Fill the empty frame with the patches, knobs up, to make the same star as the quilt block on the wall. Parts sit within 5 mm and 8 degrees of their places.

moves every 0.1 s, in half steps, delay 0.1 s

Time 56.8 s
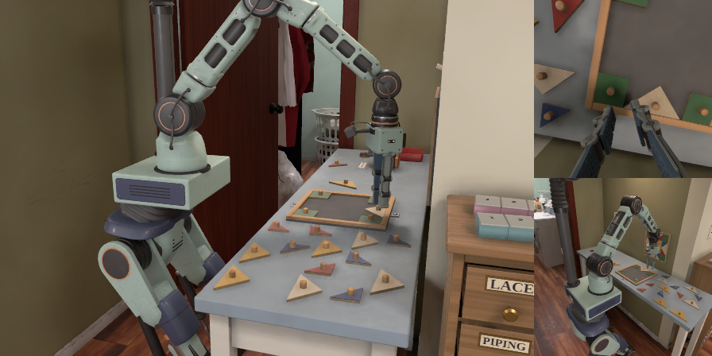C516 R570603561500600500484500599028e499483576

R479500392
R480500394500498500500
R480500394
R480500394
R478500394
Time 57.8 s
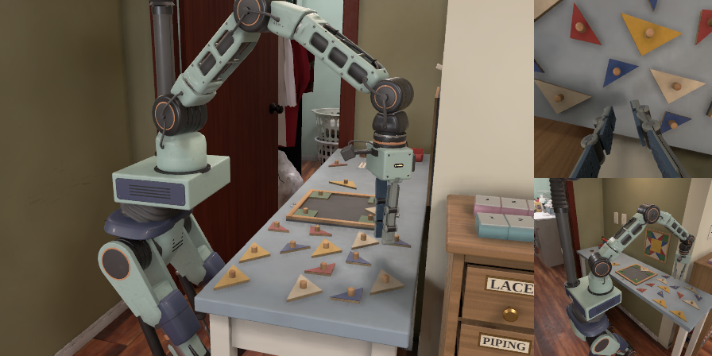C516 R560603504500600501481499598028e496492549

R482504408
R485512424
R491520444
R495526465
R497528478
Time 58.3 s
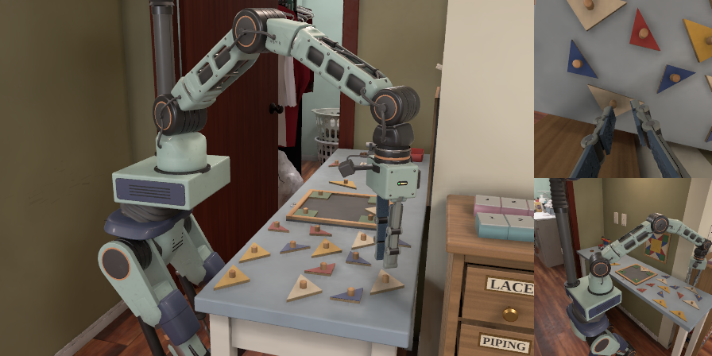C516 R556605481500600502480498598028e497503537

R499528491
R499520497
R500512500
hold
hold
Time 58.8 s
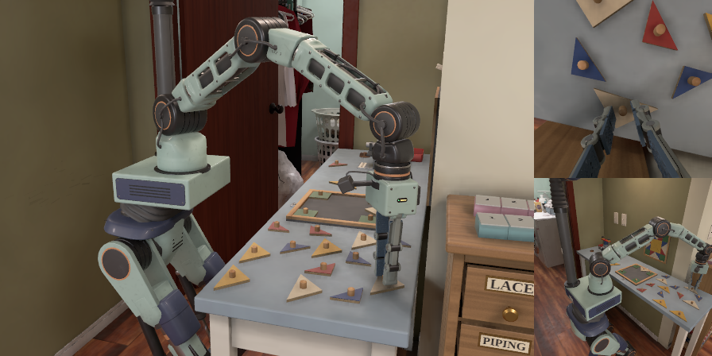C516 R555611478500600501480499598028e498506534

hold
R500500500500500500472
R500500500
hold
hold
hold
